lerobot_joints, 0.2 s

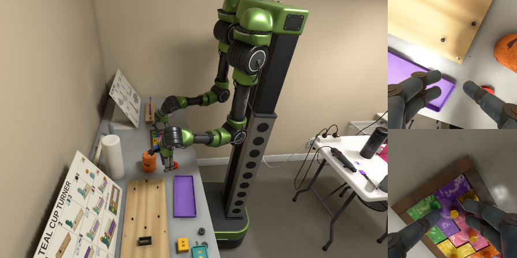R joints -28 -8 104 -31 -69 -129, 436 -93 876, 0 -2 -100, -95 33 -1, 30, tips 0 -24 145, 12 22 147, -12 24 146. L joints 28 -9 119 42 -107 101, 386 304 962, 0 0 -100, 42 -91 0, 27, tips 0 23 145, 12 -22 147, -12 -21 146. Torso joints 740. Base. Camera 347 1076 1726, -8 -82 -57, -100 5 8
{"right_j1.pos": -28.2, "right_j2.pos": -8.5, "right_j3.pos": 103.8, "right_j4.pos": -31.2, "right_j5.pos": -68.8, "right_j6.pos": -128.5, "right_grip.pos": 24, "right_thumb_x.pos": 0.0, "right_thumb_y.pos": -23.8, "right_thumb_z.pos": 145.4, "right_index_x.pos": 11.5, "right_index_y.pos": 22.2, "right_index_z.pos": 146.7, "right_middle_x.pos": -11.5, "right_middle_y.pos": 23.9, "right_middle_z.pos": 146.4, "left_j1.pos": 28.2, "left_j2.pos": -9.4, "left_j3.pos": 119.1, "left_j4.pos": 42.3, "left_j5.pos": -107.0, "left_j6.pos": 100.7, "left_grip.pos": 22, "left_thumb_x.pos": 0.0, "left_thumb_y.pos": 22.6, "left_thumb_z.pos": 145.3, "left_index_x.pos": 11.5, "left_index_y.pos": -22.1, "left_index_z.pos": 146.8, "left_middle_x.pos": -11.5, "left_middle_y.pos": -21.3, "left_middle_z.pos": 146.3, "t1.pos": 739.8, "forward.pos": 0.0, "left.pos": 0.0, "turn_left.pos": 0.0}

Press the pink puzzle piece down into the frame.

{"right_j1.pos": -28.3, "right_j2.pos": -8.6, "right_j3.pos": 108.1, "right_j4.pos": -30.5, "right_j5.pos": -72.5, "right_j6.pos": -130.7, "right_grip.pos": 23, "right_thumb_x.pos": 0.0, "right_thumb_y.pos": -23.4, "right_thumb_z.pos": 145.4, "right_index_x.pos": 11.5, "right_index_y.pos": 22.0, "right_index_z.pos": 146.7, "right_middle_x.pos": -11.5, "right_middle_y.pos": 22.6, "right_middle_z.pos": 146.4, "left_j1.pos": 28.2, "left_j2.pos": -9.4, "left_j3.pos": 119.1, "left_j4.pos": 42.3, "left_j5.pos": -107.0, "left_j6.pos": 100.7, "left_grip.pos": 22, "left_thumb_x.pos": 0.0, "left_thumb_y.pos": 23.1, "left_thumb_z.pos": 145.3, "left_index_x.pos": 11.5, "left_index_y.pos": -22.6, "left_index_z.pos": 146.1, "left_middle_x.pos": -11.5, "left_middle_y.pos": -21.8, "left_middle_z.pos": 146.0, "t1.pos": 739.9, "forward.pos": 0.1, "left.pos": 0.0, "turn_left.pos": 0.0}
